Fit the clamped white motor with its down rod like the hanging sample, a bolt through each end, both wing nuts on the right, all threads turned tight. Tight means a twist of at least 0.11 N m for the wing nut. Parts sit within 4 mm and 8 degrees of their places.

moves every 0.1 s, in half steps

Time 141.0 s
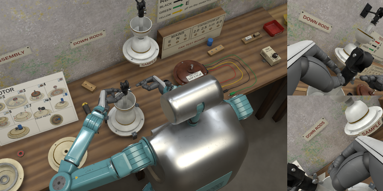C558 R498825467403522488494524597000t525548583i516554626m506544578e594863454 L476824457582530548551500414000t515465624i516445625m507455563e426818344

Rt496497498m500500496
R492494489t497497498e492492512
R479486471t498498498i501496499e469484520
R470486466e456486511
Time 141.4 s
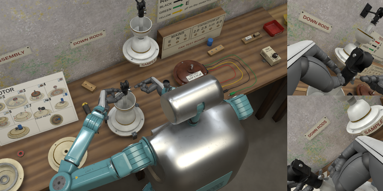C558 R495823463403522488494524597000t521544581i517550625m506544575e591862456 L476824457582530548551500414000t515465624i516445625m507455563e426818344

R468492474i500497499e459494497
R476498485e474498493
hold
R495496509
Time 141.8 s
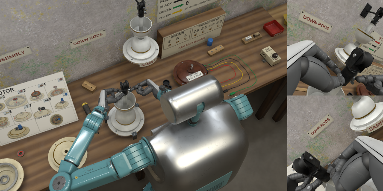C558 R491822460403522488494524597000t521544581i517548625m506544575e585861455 L476824457582530548551500414000t515465624i516445625m507455563e426818344

R492492525e495486522
R485502533e507480538
R485520533e519486532
R493534519e527502509
